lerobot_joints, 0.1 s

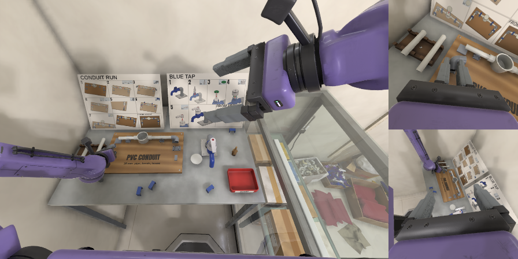R joints 143 61 83 128 111 59 -32, 370 -37 495, 37 73 -58, 91 -17 37, 94. L joints 130 53 0 121 -13 59 124, 502 419 56, 74 28 -61, 36 -93 0, 20. Torso joints 827. Base. Camera 126 2 676, 64 2 -77, 2 -100 0
{"right_j1.pos": 143.2, "right_j2.pos": 60.7, "right_j3.pos": 82.8, "right_j4.pos": 127.8, "right_j5.pos": 111.0, "right_j6.pos": 58.8, "right_j7.pos": -32.4, "right_grip.pos": 100, "left_j1.pos": 130.4, "left_j2.pos": 52.6, "left_j3.pos": -0.3, "left_j4.pos": 121.3, "left_j5.pos": -12.8, "left_j6.pos": 58.7, "left_j7.pos": 124.4, "left_grip.pos": 21, "t1.pos": 827.5, "forward.pos": 0.0, "left.pos": 0.0, "turn_left.pos": 0.0}

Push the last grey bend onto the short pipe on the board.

{"right_j1.pos": 143.2, "right_j2.pos": 60.6, "right_j3.pos": 82.8, "right_j4.pos": 127.7, "right_j5.pos": 111.0, "right_j6.pos": 58.9, "right_j7.pos": -32.3, "right_grip.pos": 100, "left_j1.pos": 125.4, "left_j2.pos": 59.2, "left_j3.pos": 5.4, "left_j4.pos": 104.6, "left_j5.pos": -22.1, "left_j6.pos": 31.3, "left_j7.pos": 129.4, "left_grip.pos": 10, "t1.pos": 827.4, "forward.pos": 0.0, "left.pos": 0.0, "turn_left.pos": 0.0}
